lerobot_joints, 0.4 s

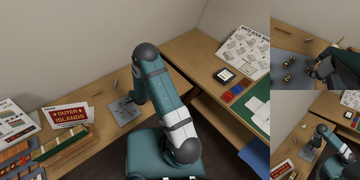R joints -23 57 127 -43 20, 457 198 64, -2 21 -98, 99 13 0, 13, tips 15 27 125, 15 66 125, 6 43 74. Torso joints 785. Base. Head -2 58. Camera 9 171 923, 53 -2 -85, -3 -100 0
{"j1.pos": -23.1, "j2.pos": 57.4, "j3.pos": 126.8, "j4.pos": -43.2, "j5.pos": 20.0, "grip.pos": 13, "thumb_x.pos": 14.8, "thumb_y.pos": 27.1, "thumb_z.pos": 124.6, "index_x.pos": 15.1, "index_y.pos": 66.4, "index_z.pos": 125.1, "middle_x.pos": 6.2, "middle_y.pos": 43.2, "middle_z.pos": 73.8, "t1.pos": 785.2, "forward.pos": 0.0, "left.pos": 0.0, "turn_left.pos": 0.0, "pan.pos": -1.9, "tilt.pos": 57.9}

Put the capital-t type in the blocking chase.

{"j1.pos": -23.7, "j2.pos": 59.7, "j3.pos": 125.7, "j4.pos": -44.5, "j5.pos": 21.3, "grip.pos": 13, "thumb_x.pos": 14.9, "thumb_y.pos": 26.6, "thumb_z.pos": 124.6, "index_x.pos": 14.8, "index_y.pos": 66.3, "index_z.pos": 125.1, "middle_x.pos": 5.7, "middle_y.pos": 43.6, "middle_z.pos": 73.2, "t1.pos": 785.2, "forward.pos": 0.0, "left.pos": 0.0, "turn_left.pos": 0.0, "pan.pos": -1.9, "tilt.pos": 57.9}
